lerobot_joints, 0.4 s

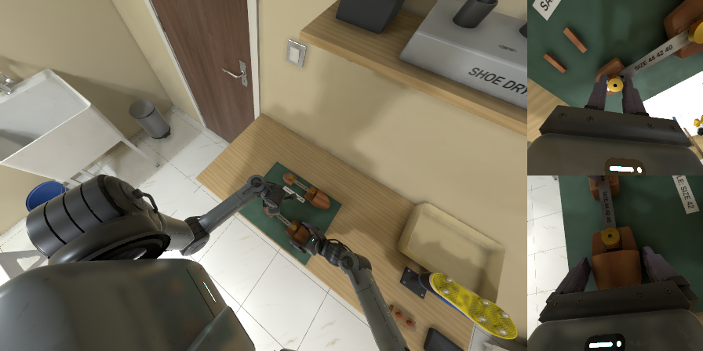R joints 43 24 -89 71 -37 6 -157, 387 10 29, -10 66 -74, 99 15 0, 94. L joints -3 -1 1 94 -71 -91 -147, 361 176 57, 0 0 -100, -59 -80 0, 30. Torso joints 592. Base. Camera 198 46 903, 26 32 -91, 77 -64 0
{"right_j1.pos": 43.2, "right_j2.pos": 24.5, "right_j3.pos": -88.9, "right_j4.pos": 71.2, "right_j5.pos": -37.1, "right_j6.pos": 6.1, "right_j7.pos": -157.3, "right_grip.pos": 100, "left_j1.pos": -3.4, "left_j2.pos": -0.8, "left_j3.pos": 1.5, "left_j4.pos": 93.6, "left_j5.pos": -71.0, "left_j6.pos": -90.7, "left_j7.pos": -147.0, "left_grip.pos": 32, "t1.pos": 592.3, "forward.pos": 0.0, "left.pos": 0.0, "turn_left.pos": 0.0}

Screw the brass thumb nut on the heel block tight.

{"right_j1.pos": 43.2, "right_j2.pos": 24.4, "right_j3.pos": -88.9, "right_j4.pos": 71.2, "right_j5.pos": -37.1, "right_j6.pos": 6.1, "right_j7.pos": -157.3, "right_grip.pos": 100, "left_j1.pos": -3.4, "left_j2.pos": -0.8, "left_j3.pos": 1.5, "left_j4.pos": 93.5, "left_j5.pos": -71.1, "left_j6.pos": -90.7, "left_j7.pos": -147.1, "left_grip.pos": 54, "t1.pos": 592.3, "forward.pos": 0.0, "left.pos": 0.1, "turn_left.pos": 0.0}
